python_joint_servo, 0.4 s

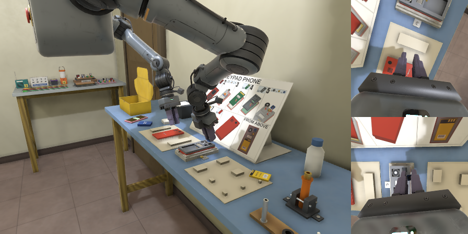R joints 63 20 -99 91 -54 -45 -40, 480 -35 1007, 40 7 -92, 16 -99 -1, 14. L joints 82 46 -123 102 -34 -3 -120, 430 178 1020, 6 -36 -93, -99 -16 0, 20. Torso joints 670. Base. Camera -99 -756 1382, 47 83 -30, 86 -50 -2
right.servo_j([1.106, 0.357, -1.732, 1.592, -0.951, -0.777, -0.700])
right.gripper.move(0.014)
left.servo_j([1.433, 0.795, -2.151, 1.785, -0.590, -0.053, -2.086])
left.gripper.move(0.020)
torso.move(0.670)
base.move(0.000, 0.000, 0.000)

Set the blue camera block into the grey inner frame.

right.servo_j([1.068, 0.252, -1.690, 1.438, -1.000, -0.812, -0.589])
right.gripper.move(0.009)
